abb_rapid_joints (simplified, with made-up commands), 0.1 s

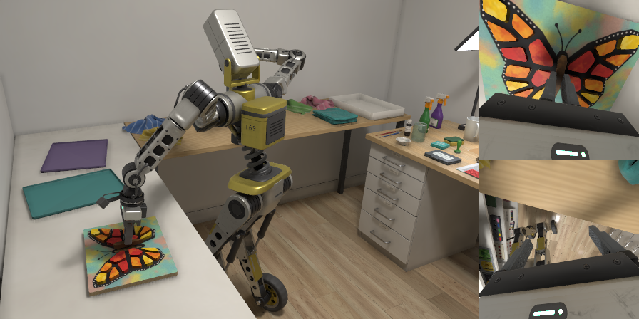R joints -8 110 27 121 -64 95 -142, 320 -338 257, 0 0 -100, 0 -100 0, 110. L joints 50 141 -109 104 119 -33 2, -4 632 52, 9 14 -99, 84 -54 0, 13. Torso joints 393. Base. Camera -871 1253 750, 54 -74 -39, -80 -60 1
T_ROB_R: MoveAbsJ [-7.9,110.1,26.6,120.6,-63.7,94.6,-142.2], v10, fine, tool0;
T_ROB_R: g_MoveTo 110.0;
T_ROB_L: MoveAbsJ [50.1,140.9,-109.2,103.7,119.2,-33.1,1.6], v10, fine, tool0;
T_ROB_L: g_MoveTo 12.8;
Set_torso [392.9];
Set_base [0.0,0.0,0.0];

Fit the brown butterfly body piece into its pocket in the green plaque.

T_ROB_L: MoveAbsJ [50.1,140.1,-109.8,103.5,119.0,-32.2,2.7], v40, fine, tool0;
T_ROB_L: g_MoveTo 8.9;
Set_base [0.1,0.0,0.0];
